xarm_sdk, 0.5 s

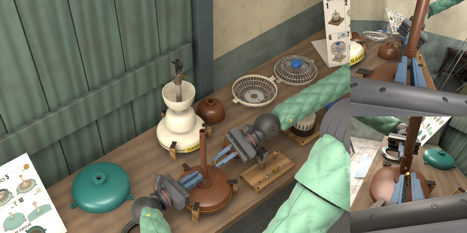R 519 341 129, -5 96 -29, 90 17 41, 11. L 501 425 124, 18 -98 0, -98 -18 0, 9. Camera -432 891 1440, 65 -28 -70, -45 -89 -6
right.set_servo_cartesian([518.8, 341.2, 129.4, 125.1, -59.9, 151.6])
right.set_gripper_position(88)
left.set_servo_cartesian([500.7, 424.7, 123.7, 60.5, -89.8, 40.2])
left.set_gripper_position(68)

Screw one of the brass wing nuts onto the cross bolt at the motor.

right.set_servo_cartesian([517.1, 340.8, 120.9, 125.0, -60.0, 151.7])
right.set_gripper_position(2)
left.set_servo_cartesian([500.4, 424.3, 124.2, 57.0, -89.7, 43.5])
left.set_gripper_position(0)
